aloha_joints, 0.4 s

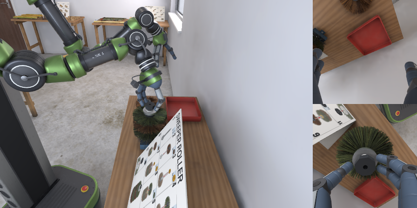R joints -43 39 66 -35 -86 -120, 592 168 210, -1 1 -100, -93 36 1, 44, tips 0 -32 145, 12 30 147, -12 30 147. L joints 31 17 112 -11 -85 -136, 557 487 274, 35 -13 -93, 34 94 0, 126, tips 0 85 140, 12 -84 141, -12 -84 141. Torso joints 703. Base. Camera 802 -397 601, -26 80 -54, 94 33 3
[0.546, 0.294, 1.958, -0.184, -1.487, -2.376, 1.00, 0.000, 0.085, 0.140, 0.012, -0.084, 0.141, -0.012, -0.084, 0.141, -0.745, 0.686, 1.160, -0.605, -1.509, -2.090, 0.35, 0.000, -0.032, 0.145, 0.012, 0.030, 0.147, -0.012, 0.030, 0.147, 0.703, 0.000, 0.000, 0.000]

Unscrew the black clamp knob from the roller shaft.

[0.545, 0.293, 1.960, -0.184, -1.489, -2.376, 1.00, 0.000, 0.085, 0.140, 0.012, -0.085, 0.141, -0.012, -0.085, 0.141, -0.753, 0.899, 0.764, -0.679, -1.877, -1.336, 0.26, 0.000, -0.026, 0.145, 0.012, 0.024, 0.146, -0.012, 0.023, 0.146, 0.703, 0.000, 0.000, 0.000]
